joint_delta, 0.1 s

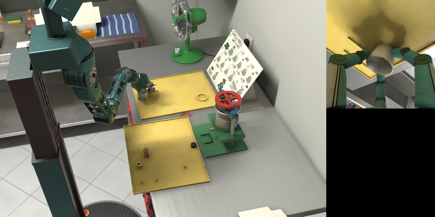R joints -63 17 89 -34 -64 -115, 360 440 40, 14 34 -93, -97 -12 -19, 51, tips 0 -32 152, 30 18 152, -30 17 152. Torso joints 733. Base. Camera 179 -1266 1356, 13 75 -64, 98 -20 -4

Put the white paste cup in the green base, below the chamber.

R500500500500500500485t500506498i493496498m506496498 B500500500
